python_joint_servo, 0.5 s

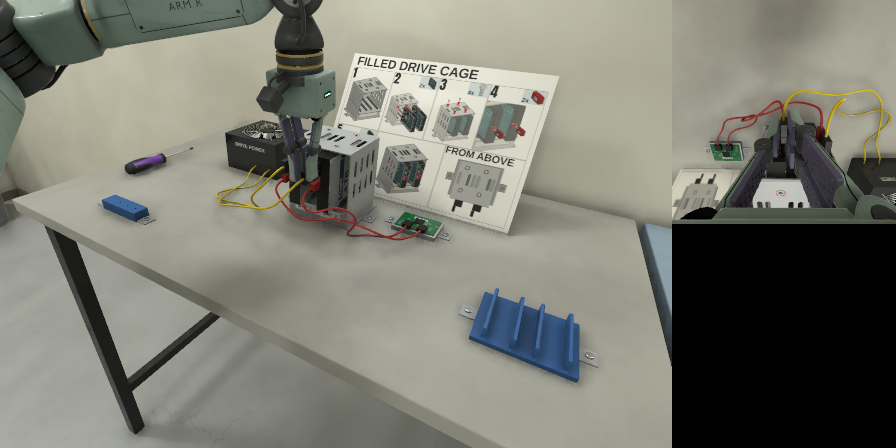R joints -47 110 74 103 -110 -98 -54, 698 -72 136, 8 -1 -100, 10 99 -1, 8. Torso joints 571. Base. Camera 202 -330 368, 80 32 -51, 40 -92 4
arm.servo_j([-0.822, 1.920, 1.286, 1.794, -1.919, -1.702, -0.949])
arm.gripper.move(0.008)
torso.move(0.571)
base.move(0.000, 0.000, 0.000)

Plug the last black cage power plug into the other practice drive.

arm.servo_j([-0.807, 1.915, 1.295, 1.769, -1.903, -1.699, -0.931])
arm.gripper.move(0.007)
